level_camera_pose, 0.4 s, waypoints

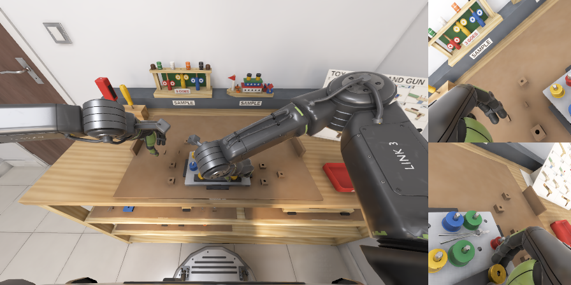R 68 441 267, 2 100 1, 76 -2 65, 27, tips 14 26 125, 24 67 125, 7 68 125, -10 42 56, -22 42 51. L -191 365 328, -1 100 0, -6 0 -100, 34, tips 16 -22 124, 24 -71 125, 6 -71 125, -10 -40 66, -21 -39 59. Base. Head 0 46. Camera 492, 0 72 69, 100 0 0
R517610317502600501576498565027t500500500i500500500m500500500r500500500l500500500 L452591332499600500494500400034t500500500i500500500m500500500r500500500l500500500 B500500500 E500500

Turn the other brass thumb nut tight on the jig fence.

R517610317502600500508500600031t500498500i500502500m500503500r500499504l500499502 Ll499500500
